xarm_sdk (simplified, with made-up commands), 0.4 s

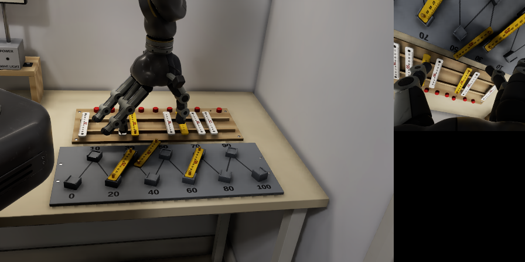R 561 23 59, -3 2 -100, -85 53 4, 128, tips 0 -78 176, 30 125 157, 0 74 178, -30 125 157. Camera -144 -406 520, 79 35 -50, 45 -89 10
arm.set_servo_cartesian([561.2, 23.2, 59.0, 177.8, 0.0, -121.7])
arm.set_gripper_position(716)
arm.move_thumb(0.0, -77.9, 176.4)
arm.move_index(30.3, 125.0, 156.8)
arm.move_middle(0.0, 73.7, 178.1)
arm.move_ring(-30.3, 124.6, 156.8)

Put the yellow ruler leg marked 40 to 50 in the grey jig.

arm.set_servo_cartesian([554.3, 18.4, 57.1, 177.8, 0.1, -126.5])
arm.set_gripper_position(554)
arm.move_thumb(0.0, -67.1, 176.1)
arm.move_index(30.3, 124.2, 157.3)
arm.move_middle(0.0, 53.8, 178.0)
arm.move_ring(-30.3, 124.4, 157.1)
